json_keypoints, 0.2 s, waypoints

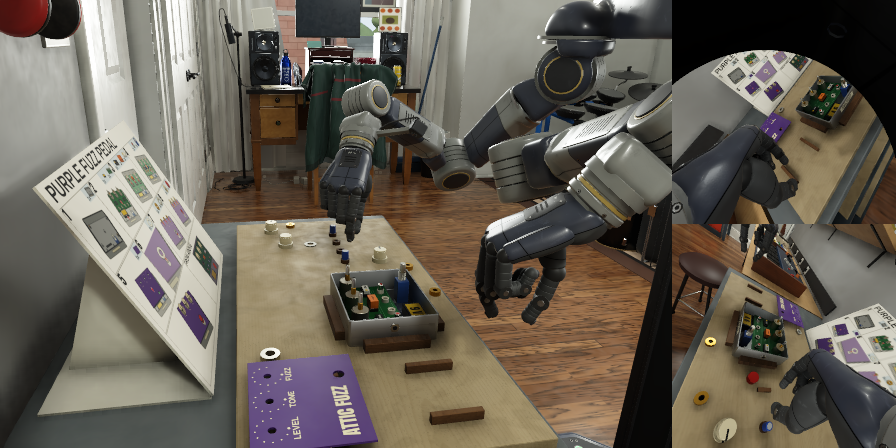R 492 -139 90, 2 3 -100, 45 89 4, 11, tips 15 28 124, 15 65 125, 6 44 74, -10 40 63, -21 40 57. L 396 225 131, 2 -1 -100, -91 41 -3, 12, tips 15 -28 125, 15 -66 126, 6 -44 74, -10 -40 66, -21 -39 60. Base. Camera 669 680 405, -17 -93 -34, -99 17 1
{"right": {"points": [489.7, -143.3, 210.3, 485.1, -153.2, 89.8, 499.3, -125.4, 91.0], "thumb": [14.9, 28.3, 123.9], "index": [15.3, 65.5, 125.4], "middle": [6.5, 43.6, 73.9], "ring": [-9.7, 40.5, 63.5], "little": [-21.5, 39.7, 56.9]}, "left": {"points": [393.3, 226.5, 251.4, 381.4, 231.9, 131.0, 410.7, 218.6, 131.9], "thumb": [15.1, -27.6, 124.6], "index": [15.1, -65.7, 125.8], "middle": [6.2, -43.9, 74.0], "ring": [-10.0, -40.1, 66.0], "little": [-21.4, -38.8, 59.5]}, "base": [0.0, 0.0, 0.000]}

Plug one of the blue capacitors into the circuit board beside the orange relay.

{"right": {"points": [495.5, -173.1, 195.6, 491.1, -184.2, 75.2, 502.1, -154.7, 76.2], "thumb": [15.2, 28.6, 124.0], "index": [15.1, 65.9, 125.4], "middle": [6.5, 43.7, 74.7], "ring": [-9.7, 40.5, 65.5], "little": [-21.4, 39.7, 58.9]}, "left": {"points": [393.4, 226.5, 251.3, 381.4, 231.9, 130.9, 410.8, 218.6, 131.7], "thumb": [15.0, -27.4, 124.5], "index": [14.9, -65.7, 125.8], "middle": [6.1, -43.9, 73.8], "ring": [-10.1, -40.1, 65.9], "little": [-20.6, -38.9, 59.4]}, "base": [-0.1, 0.0, 0.000]}
